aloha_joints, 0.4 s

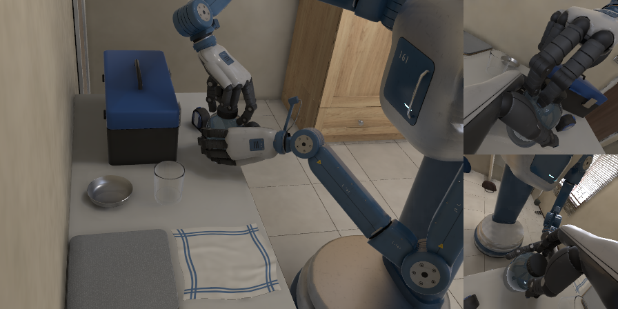R joints 97 42 -103 98 132 -78 -90, 612 -144 158, 1 2 -100, -74 67 1, 73, tips 22 18 177, 34 113 178, 9 113 178, -14 58 89, -31 56 80. L joints 10 12 -45 121 -8 -50 99, 619 -165 81, 29 -88 -38, -95 -31 -1, 105, tips 22 5 178, 29 -120 178, 6 -124 178, -18 -125 173, -39 -121 155. Torso joints 331. Camera 950 1039 864, -24 -79 -57, -97 22 11
[0.180, 0.216, -0.788, 2.115, -0.136, -0.867, 1.734, 0.77, 0.022, 0.005, 0.178, 0.029, -0.120, 0.178, 0.006, -0.124, 0.178, -0.018, -0.125, 0.173, -0.039, -0.121, 0.155, 1.696, 0.741, -1.792, 1.715, 2.300, -1.362, -1.572, 0.54, 0.022, 0.018, 0.177, 0.034, 0.113, 0.178, 0.009, 0.113, 0.178, -0.014, 0.058, 0.089, -0.031, 0.056, 0.080, 0.331]

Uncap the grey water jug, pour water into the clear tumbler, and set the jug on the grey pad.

[0.179, 0.217, -0.786, 2.114, -0.132, -0.865, 1.738, 0.66, 0.020, -0.033, 0.181, 0.028, -0.095, 0.176, 0.006, -0.111, 0.176, -0.017, -0.118, 0.173, -0.038, -0.115, 0.156, 1.739, 0.848, -1.838, 1.835, 2.247, -1.122, -1.224, 0.53, 0.022, 0.019, 0.177, 0.034, 0.113, 0.178, 0.009, 0.113, 0.178, -0.014, 0.058, 0.093, -0.030, 0.056, 0.083, 0.331]
